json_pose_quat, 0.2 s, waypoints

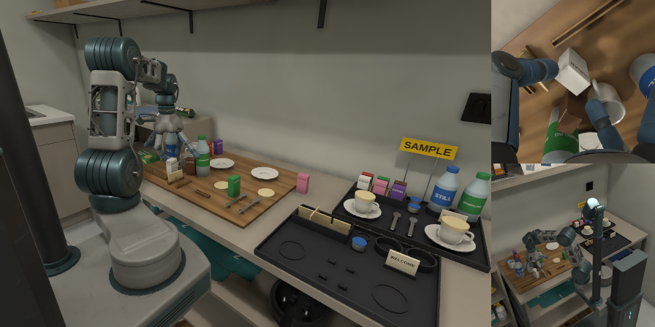R 404 361 967, 0 0 -100, 98 19 0, 49, tips 0 -34 158, 124 0 138, 0 34 158, -124 0 138. Base. Camera -156 -414 1319, 74 55 -39, 60 -80 3
{"arm": {"position": [0.404, 0.361, 0.967], "rotation": [0.001, 0.635, 0.772, 0.001], "gripper": 0.049, "thumb": [0.000, -0.034, 0.158], "index": [0.124, 0.000, 0.138], "middle": [0.000, 0.034, 0.158], "ring": [-0.124, 0.000, 0.138]}, "base": [0.000, 0.000, 0.000]}

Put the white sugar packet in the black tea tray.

{"arm": {"position": [0.404, 0.361, 0.955], "rotation": [0.001, 0.629, 0.777, 0.001], "middle": [0.000, 0.035, 0.158], "ring": [-0.124, 0.000, 0.139]}, "base": [0.000, 0.000, -0.001]}
